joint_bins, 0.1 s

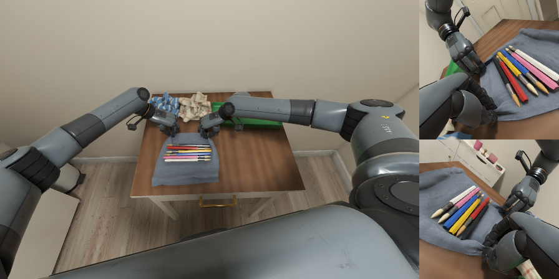R joints 48 55 -70 96 95 -38 -41, 543 -108 814, 1 5 -100, 22 97 5, 0, tips 18 42 121, 24 56 123, 6 58 123, -13 56 121. L joints 55 34 -62 68 103 -61 -70, 588 54 818, -1 -4 -100, 15 99 -4, 0, tips 16 -39 125, 24 -53 125, 6 -52 125, -13 -48 121. Torso joints 695. Base. Head -13 56. Camera 117 -15 1438, 54 -12 -83, -22 -98 0

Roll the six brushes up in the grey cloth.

128 128 128 128 128 128 128 0 128 128 128 128 128 128 128 128 128 128 128 128 128 128 128 128 128 128 128 0 129 127 127 128 129 127 128 128 128 128 128 128 128 128 128 128 128 128
